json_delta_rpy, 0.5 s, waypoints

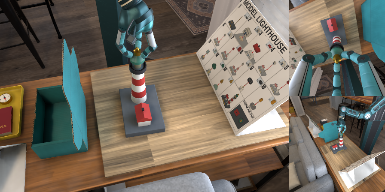R 157 -502 277, 0 1 -100, -95 32 1, 31, tips 0 -24 152, 20 12 153, -21 12 153. Base. Camera 343 -1026 792, -18 57 -80, 96 29 -1

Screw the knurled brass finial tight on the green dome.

{"arm": {"position": {"x": 0.0, "y": 0.0, "z": 0.6}, "rotation": {"roll": -0.1, "pitch": 0.0, "yaw": -0.1}, "grip": 0.13, "thumb": {"thumb_x": 0.0, "thumb_y": 6.7, "thumb_z": 0.5}, "index": {"index_x": -6.4, "index_y": -3.8, "index_z": 0.1}, "middle": {"middle_x": 6.4, "middle_y": -3.8, "middle_z": 0.1}}, "base": {"forward": -0.1, "left": 0.0, "turn_left": 0.0}}
